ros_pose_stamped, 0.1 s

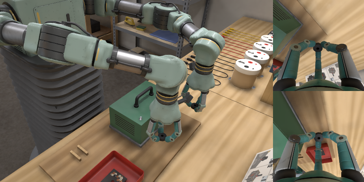R 640 -34 105, 0 0 -100, 67 -74 0, 20, tips 0 -18 146, 17 10 146, -15 8 146. L 650 173 105, 1 0 -100, 22 98 0, 20, tips 0 16 146, 16 -8 146, -17 -11 146. Base. Camera 869 -458 632, -50 63 -60, 77 63 2
right_pose: {position: {x: 0.6396, y: -0.0342, z: 0.1051}, orientation: {x: 0.934, y: 0.358, z: 0.002, w: 0.001}}
right_gripper: {position: 0.0202}
right_thumb: {thumb_x: 0.0000, thumb_y: -0.0180, thumb_z: 0.1461}
right_index: {index_x: 0.0165, index_y: 0.0102, index_z: 0.1464}
right_middle: {middle_x: -0.0149, middle_y: 0.0080, middle_z: 0.1461}
left_pose: {position: {x: 0.6501, y: 0.1727, z: 0.1050}, orientation: {x: 0.111, y: 0.994, z: 0.001, w: 0.003}}
left_gripper: {position: 0.0201}
left_thumb: {thumb_x: 0.0000, thumb_y: 0.0157, thumb_z: 0.1457}
left_index: {index_x: 0.0162, index_y: -0.0085, index_z: 0.1456}
left_middle: {middle_x: -0.0172, middle_y: -0.0107, middle_z: 0.1459}
base: {forward: 0.0000, left: 0.0000, turn_left: 0.000}

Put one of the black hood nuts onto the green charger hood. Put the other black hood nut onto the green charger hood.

right_pose: {position: {x: 0.6359, y: -0.0341, z: 0.1610}, orientation: {x: 0.893, y: 0.449, z: 0.001, w: 0.001}}
right_gripper: {position: 0.0057}
right_thumb: {thumb_x: 0.0000, thumb_y: -0.0025, thumb_z: 0.1385}
right_index: {index_x: -0.0037, index_y: -0.0019, index_z: 0.1339}
right_middle: {middle_x: 0.0051, middle_y: -0.0021, middle_z: 0.1341}
left_pose: {position: {x: 0.6460, y: 0.1713, z: 0.1607}, orientation: {x: 0.011, y: 1.000, z: -0.001, w: -0.002}}
left_gripper: {position: 0.0054}
left_thumb: {thumb_x: 0.0000, thumb_y: 0.0013, thumb_z: 0.1378}
left_index: {index_x: -0.0037, index_y: 0.0007, index_z: 0.1346}
left_middle: {middle_x: 0.0019, middle_y: 0.0022, middle_z: 0.1339}
base: {forward: 0.0000, left: 0.0001, turn_left: 0.000}
